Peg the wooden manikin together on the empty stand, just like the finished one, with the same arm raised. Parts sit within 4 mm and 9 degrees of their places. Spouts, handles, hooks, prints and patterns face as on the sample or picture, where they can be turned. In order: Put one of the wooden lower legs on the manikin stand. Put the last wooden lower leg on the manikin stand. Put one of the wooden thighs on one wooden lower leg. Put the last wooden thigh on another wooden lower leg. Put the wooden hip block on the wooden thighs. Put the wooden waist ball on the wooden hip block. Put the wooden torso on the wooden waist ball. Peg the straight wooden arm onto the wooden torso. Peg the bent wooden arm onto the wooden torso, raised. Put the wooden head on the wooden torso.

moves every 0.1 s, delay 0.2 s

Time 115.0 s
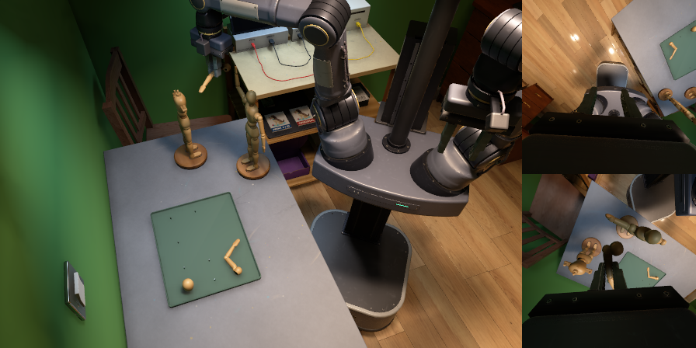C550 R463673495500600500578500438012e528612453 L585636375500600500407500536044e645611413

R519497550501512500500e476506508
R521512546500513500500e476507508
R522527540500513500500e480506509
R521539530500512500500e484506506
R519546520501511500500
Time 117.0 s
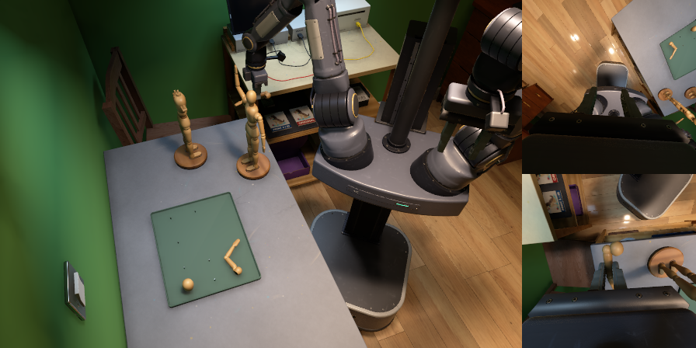C550 R491734534500600500531500405012e529615501 L585636375500600500407500536044e645611413

B500499496
B499496488
B498493480
B497491472
B496489464
B495486456
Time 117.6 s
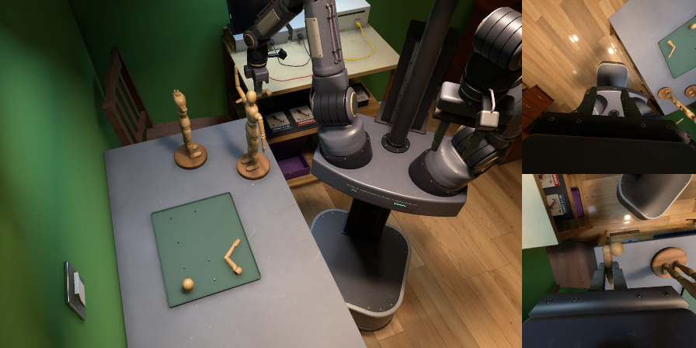C550 R492734540500600500527500404012e529615507 L580636377500600500408500540044e640611412

B495484451
B494483445
B493481438
B492479433
B492477427
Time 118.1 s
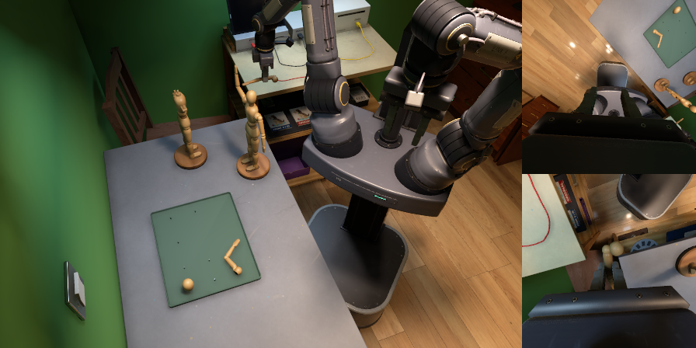C550 R501734565500600500508500400012e531615527 L556636389500600500417500556044e621611412

B491476423
B491476420
B491475419
B491475419
B490474417
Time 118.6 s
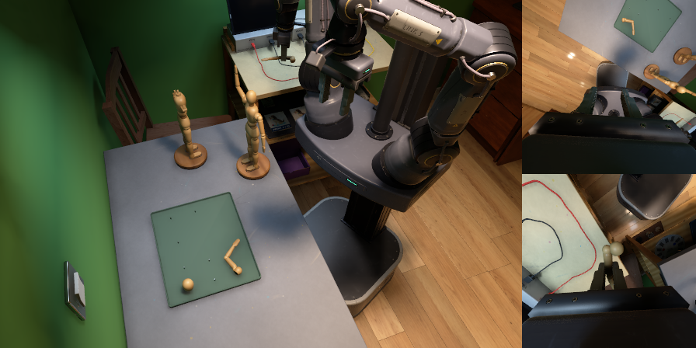C550 R523734599500600500480500402012e541615554 L526636414501600500436500577044e594611418

B490475419
B491475419
B491476421
B492477426
B492478431
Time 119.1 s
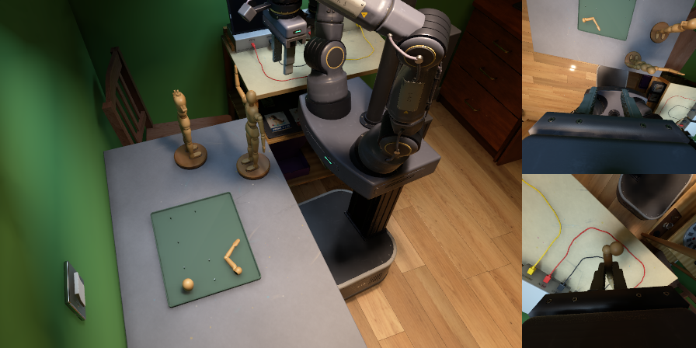C550 R557734627500600500450500413012e561615579 L503636450501600500463500593044e569611433

B493479435
B493481438
B494483445
B495485452
B496487459
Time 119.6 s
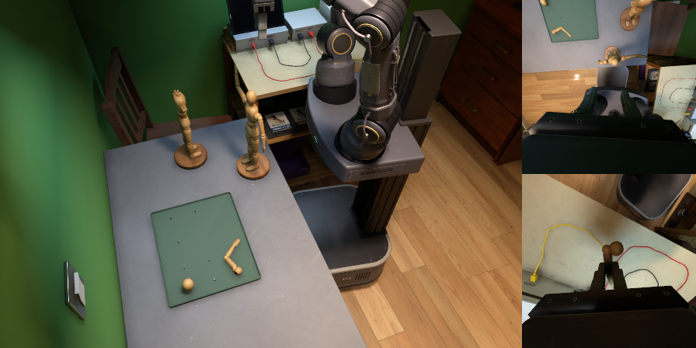C550 R590734642500600500430500428012e580615594 L493636484501600500488500599044e554611450

B496490467
B497492474
B498494483
B499497490
hold
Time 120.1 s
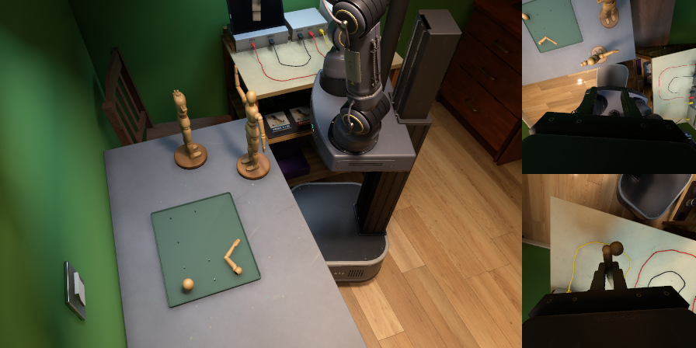C550 R609734646500600500421500438012e591615599 L492636502500600500501500600044e548611459

hold
hold
hold
hold
hold
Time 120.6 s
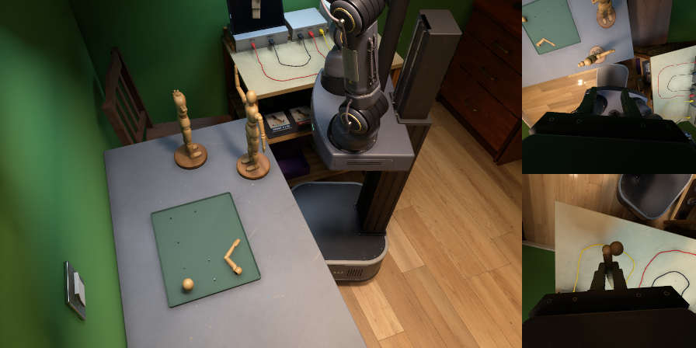C550 R610734646500600500421500439012e592615599 L492636503500600500502500600044e548611460

hold
R491498494500499500500
R482497488500497500500
R475497484500492500500
R472497482500488500500
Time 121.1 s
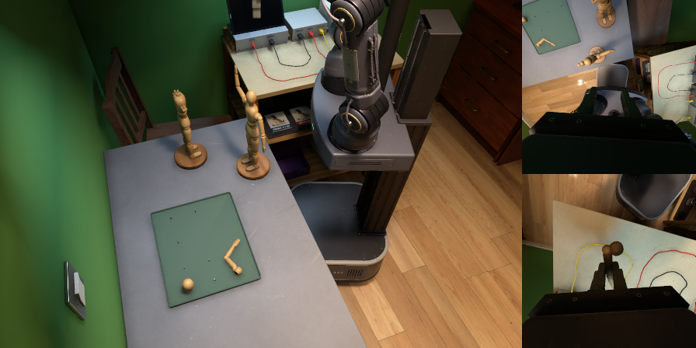C550 R606733644500600500422500437012e586614598 L492636503500600500502500600044e548611460

R472498481500485500500e423502511
R471498481499480501500e426508507
R469496482500473501500e442507492
R470496481501470501500e458504482
R470496480500469501500e467501476
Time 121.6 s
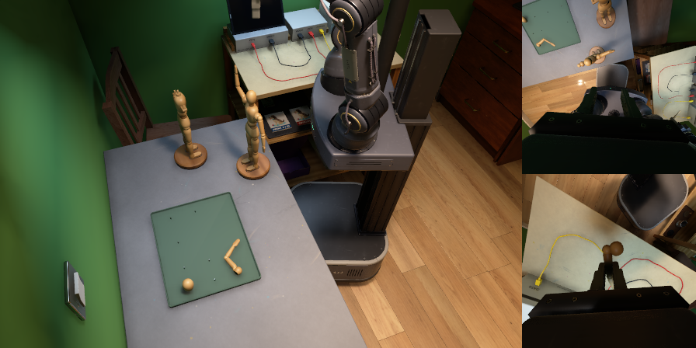C550 R590732634500600499448500415012e551615599 L492636504500600500502500600044e548611460

R470496480500469500500e473501473
R471497481500470500500e477501470
R471497481500470500500e481501467
R472497482499471501500e485501466
R471497481499470501500e489502463
